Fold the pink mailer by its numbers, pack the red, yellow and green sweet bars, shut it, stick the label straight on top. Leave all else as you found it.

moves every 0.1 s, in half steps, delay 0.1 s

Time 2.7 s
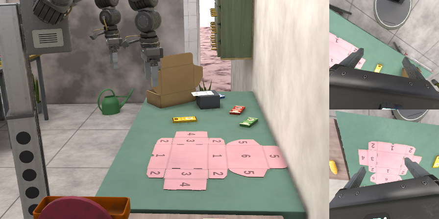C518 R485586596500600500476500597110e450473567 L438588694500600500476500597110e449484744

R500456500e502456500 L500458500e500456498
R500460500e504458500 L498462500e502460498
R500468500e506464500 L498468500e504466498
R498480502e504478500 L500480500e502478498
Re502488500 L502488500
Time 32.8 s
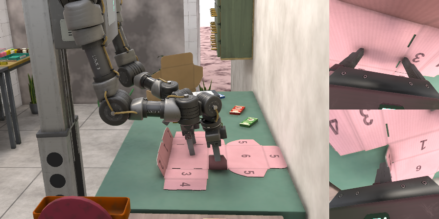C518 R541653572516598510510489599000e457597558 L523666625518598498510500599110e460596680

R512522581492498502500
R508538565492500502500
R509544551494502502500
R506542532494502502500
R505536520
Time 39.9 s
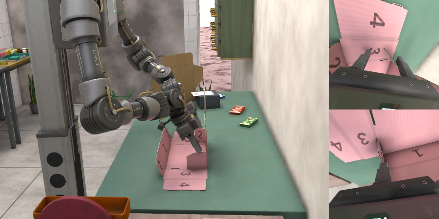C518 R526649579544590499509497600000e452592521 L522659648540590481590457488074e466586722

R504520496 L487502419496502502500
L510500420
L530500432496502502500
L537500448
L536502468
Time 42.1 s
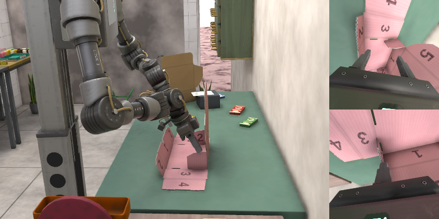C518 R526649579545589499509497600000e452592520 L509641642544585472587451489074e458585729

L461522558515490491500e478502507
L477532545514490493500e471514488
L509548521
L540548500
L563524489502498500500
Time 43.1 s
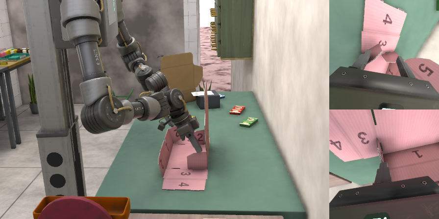C518 R526649579545589499509497600000e452591520 L515648646548587488586450489074e458588723

L484508427505498524500
L469518438505498522500
L463522454505498518500
L468522472503500512500
L477516485
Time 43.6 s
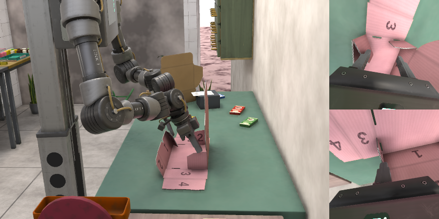C518 R526649579545589499509497600000e452591520 L511650631532595493594468488074e452597700

L490506497
L506492506500500498500
L519474517498500494500
L530458530497500488500
L526454540499500490500
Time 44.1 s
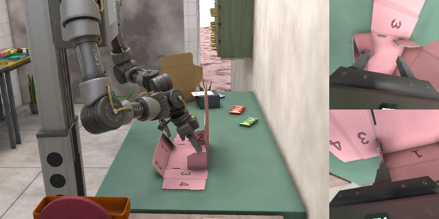C518 R526649579545589499509496600000e452591520 L509649630531595492594468488074e452597700

L512462545504498500500
L494480538509498511500
L485496525511496517500
L485506511511498517500
hold
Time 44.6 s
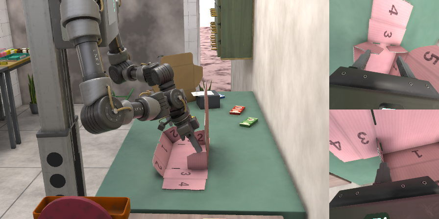C518 R526649579545589499509497600000e452591520 L511641639530595496594470488074e446598701

hold
L502502500500498502500
hold
L502500498
L504502498
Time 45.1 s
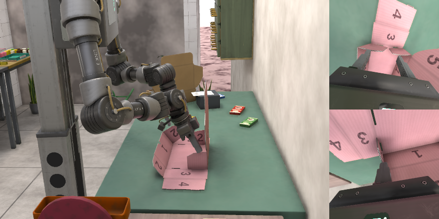C518 R526649579545589499509497600000e452591520 L509642640525597499596475488074e444598698

L510510499
L516520499502500504500
L528522498503500512500
L536520496505500520500
L536524494507500524500
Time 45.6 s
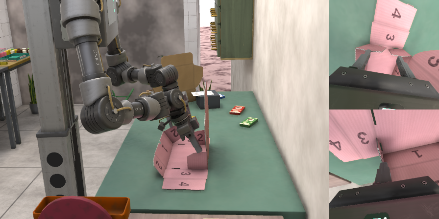C518 R526649579545589499509497600000e452591520 L512644640522598500597478488074e445599693

L532526494507500522500
L528526498505500520500
L524526499503498518500
L516526501503498512500
L506526500502500506500
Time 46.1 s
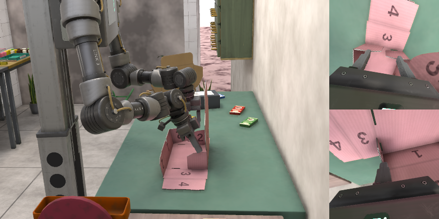C518 R526649579545589499509496600000e452591520 L520648639503600504599497487073e453597677

L500526502
L496528504
hold
hold
L490524505
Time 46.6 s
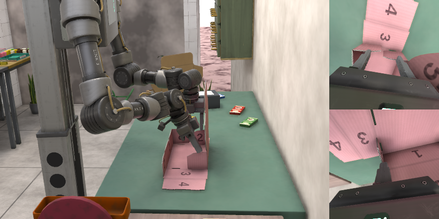C518 R526649579545589499509496600000e452591520 L522649639501600505599500487073e455597675

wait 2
R502508496 L494524506
R500494494 L496526506
R480482491494494506500 L498526504
R454474491490486507500 L500526504
R421482488483474511500
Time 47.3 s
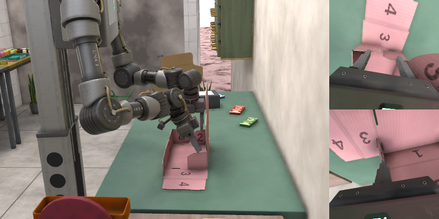C518 R525647578543590499508498600000e450592520 L522650638501600505599499487073e455597676

R397494484479464515500
R387502482477460517500
R385506482475458519500
R389510482475460517500
R401516484479464515500
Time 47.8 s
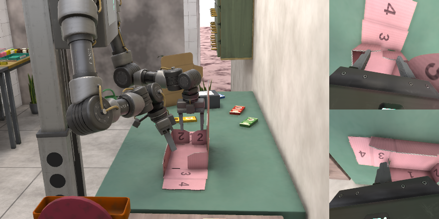C518 R500645574534594494478514597000e445588510 L522650638503600505599498487073e455597676

R447538487487476511500
R494556492
R542548494500502502500
R570524498502512500500
R580506510504518500500
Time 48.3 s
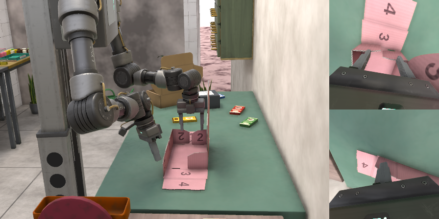C518 R490653571529595490461521590000e447585506 L522650638503600505599498487073e455597676

R577502528506520502500
R565500552508520508500
R546500569507520512500
R520498579505520516500
R500498578505520516500
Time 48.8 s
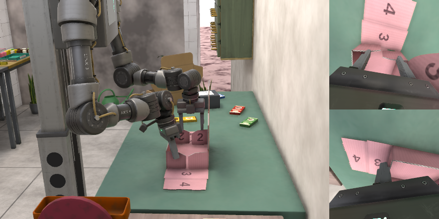C518 R505654580521597491475514596000e439596530 L523650638503600504599498488073e455597676

R484500563505518514500
R480502543503514510500
R481502525
R487502515500502504500
R494502506
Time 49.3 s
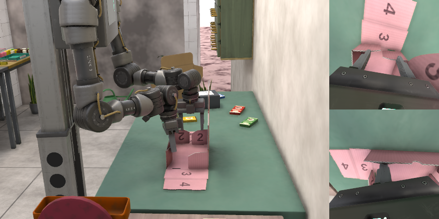C518 R502654593510599492487509599000e440599544 L523650638503600504599498488073e455597676

hold
hold
hold
R502490500502504498500 L496524506
R504474494506506494500 L496522506
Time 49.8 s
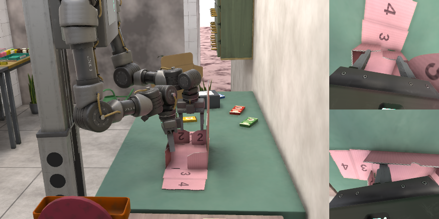C518 R501654594510599492487510599000e440599545 L522650638502600505599498487073e455597676

R509452478513506489500e456500492
R514444459519506485500e432500496
R518460431515510489500
R521484409506516496500
R524502397500520502500
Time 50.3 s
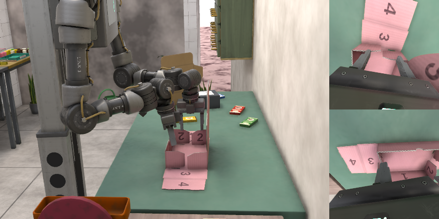C518 R503643584518598502494499600000e429599544 L522649638502600504599498487073e455597676

R524512393498522502500
R520524395494520504500
R516536401492516504500
R513550403492510506500
R511556406494504508500
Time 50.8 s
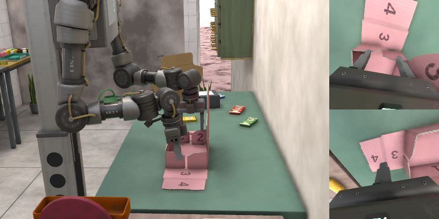C518 R507649558515599496510503599000e423599548 L522649638502600504599498487073e455597676

R511558412497498510500
R508552420501492512500
R507542438505488512500
R504528458509486513500
R503514482
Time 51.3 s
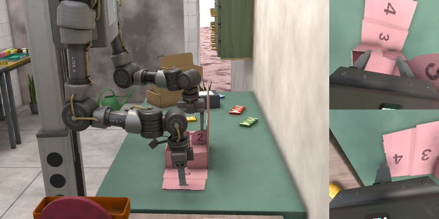C518 R509661539506600498505502600000e429599554 L522649638502600504599498487073e455597676

R502504496502496504500
R502500500
hold
hold
R502512504500500504500
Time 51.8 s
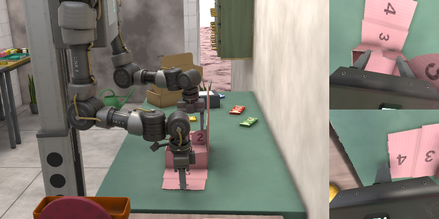C518 R509662538504600500502500600000e432600556 L522649638502600504599498487073e455597676

R502522506500500506500
R502526506500500506500
R502520504
R504514506
R504508508
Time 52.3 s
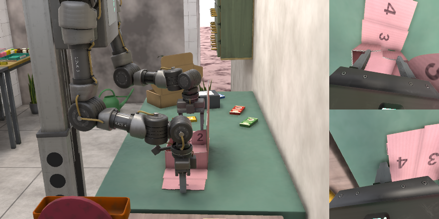C518 R508666538500600500502500600000e434600554 L522649638502600504599498487073e455597676

R503504510
R503502510
hold
hold
hold
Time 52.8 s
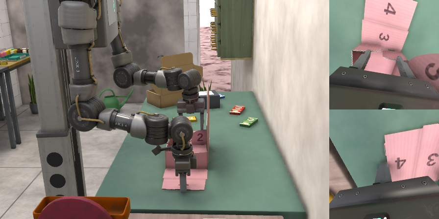C518 R509667540500600499502501600000e434600553 L522650638502600505599498487073e455597676

R504500506500500492500
R504500504501500480500
R504498506502500468500
R502494506500502464500
R502484508500516468500
R499476510499528476500
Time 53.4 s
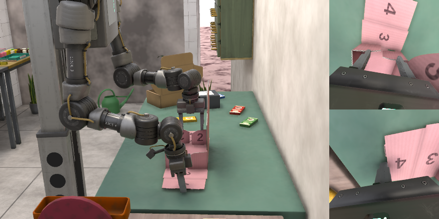C518 R509666540518598499503500600000e425599555 L522650638502600505599498487073e455597676

R501460514499520484500
R505450518498502492500
R510446533500494496500
R515452547
R522462563502498504500
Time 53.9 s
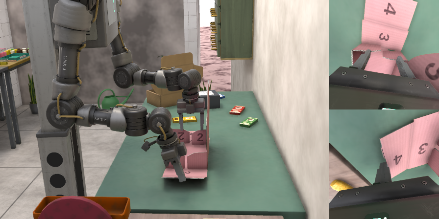C518 R509656543530595495513501599000e416598555 L522650639502600505599498487073e455597676

R528472574502498508500
R532492574503500512500
R531516562503500514500
R524542531503500514500
R516562503503500514500
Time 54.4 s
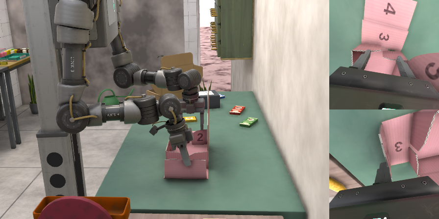C518 R515652558524597497513500599000e425599546 L522650639502600505599498487073e455597676

R507572488503500514500
R503566488501500512500
R502542494
R502514502
R501480510500500494500
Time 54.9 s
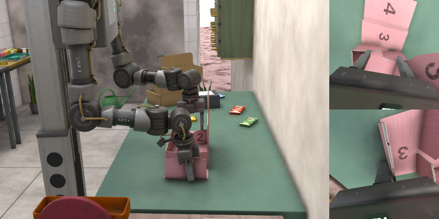C518 R516666557514599498513500599000e432600553 L522650639502600505599498487073e455597676

R503454516499500488500
R504438528497500486500
R508434538497500486500
R509440555499498484500
R510452567501500484500
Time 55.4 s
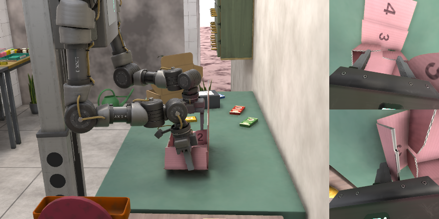C518 R517655561522597497513501599000e429599546 L522650639502600505599498487073e455597676

R510468571501504484500
R510482565503510484500
R506488538507516482500
R503486514511522481500
R500490500511516487500
